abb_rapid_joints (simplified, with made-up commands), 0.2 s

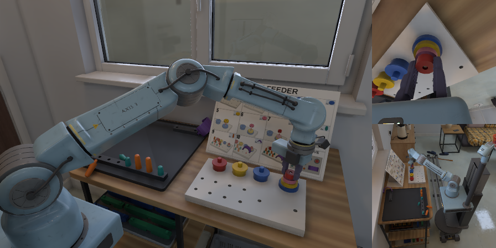R joints 30 67 -49 61 24 83 111, 487 -511 78, 0 0 -100, -49 -87 0, 27. Torso joints 493. Base. Camera -156 -474 532, 81 39 -44, 42 -91 -3
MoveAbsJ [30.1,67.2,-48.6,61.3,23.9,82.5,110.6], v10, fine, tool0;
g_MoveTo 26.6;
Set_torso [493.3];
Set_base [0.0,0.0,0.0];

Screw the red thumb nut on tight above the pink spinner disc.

MoveAbsJ [28.0,68.7,-54.1,63.0,28.6,84.3,129.7], v150, fine, tool0;
g_MoveTo 0.0;
Set_base [0.0,-0.2,0.0];
